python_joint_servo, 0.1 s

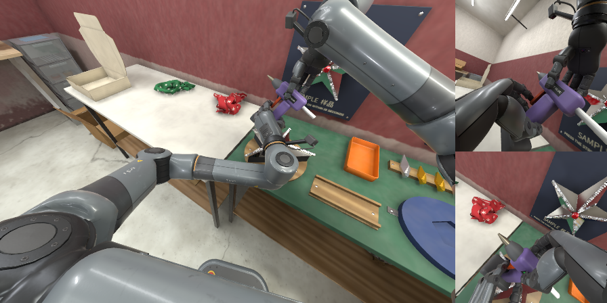R joints 79 47 -47 96 72 -99 81, 623 -68 1097, -21 26 -94, 92 -27 -28, 27, tips 17 23 124, 25 66 125, 6 67 124, -14 66 121. L joints 55 25 -74 102 -35 -100 147, 601 -41 1030, 92 -27 -29, -38 -78 -49, 38, tips 16 -20 124, 27 -85 125, 6 -65 126, -14 -66 120. Torso joints 587. Base. Camera 127 18 1339, 65 15 -75, 23 -97 0
right.servo_j([1.382, 0.820, -0.819, 1.676, 1.263, -1.734, 1.410])
right.gripper.move(0.027)
right.move_thumb(0.017, 0.023, 0.124)
right.move_index(0.025, 0.066, 0.125)
right.move_middle(0.006, 0.067, 0.124)
right.move_ring(-0.014, 0.066, 0.121)
left.servo_j([0.963, 0.437, -1.300, 1.779, -0.605, -1.745, 2.564])
left.gripper.move(0.038)
left.move_thumb(0.016, -0.020, 0.124)
left.move_index(0.027, -0.085, 0.125)
left.move_middle(0.006, -0.065, 0.126)
left.move_ring(-0.014, -0.066, 0.120)
torso.move(0.587)
base.move(0.000, 0.000, 0.000)

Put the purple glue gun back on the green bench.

right.servo_j([1.383, 0.820, -0.819, 1.678, 1.264, -1.736, 1.413])
right.gripper.move(0.012)
right.move_thumb(0.024, 0.075, 0.095)
right.move_index(0.022, 0.033, 0.109)
right.move_middle(0.006, 0.050, 0.118)
right.move_ring(-0.013, 0.055, 0.118)
left.servo_j([0.963, 0.436, -1.300, 1.779, -0.606, -1.747, 2.562])
left.gripper.move(0.023)
left.move_thumb(0.019, -0.034, 0.122)
left.move_index(0.027, -0.080, 0.125)
left.move_middle(0.006, -0.056, 0.122)
left.move_ring(-0.014, -0.065, 0.121)
